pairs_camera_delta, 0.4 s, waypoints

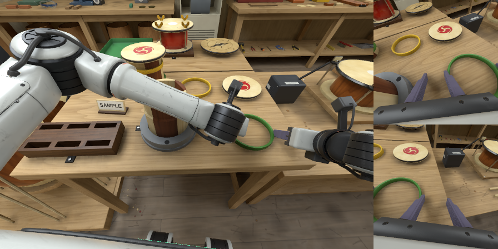R 340 38 474, 19 -3 98, 97 19 -18, 70. L 113 -12 516, 18 -4 98, 96 21 -16, 54. Base. Head 6 49. Camera 402, 0 -65 -76

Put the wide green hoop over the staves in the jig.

R: position x=-16 y=-3 z=+4 rotation rx=+0.3 ry=-2.0 rz=-1.5 grip=+2 | L: position x=+16 y=+5 z=-4 rotation rx=-0.5 ry=+2.4 rz=+1.2 grip=+3 | base forward=+0 left=+0 turn_left=+0.0
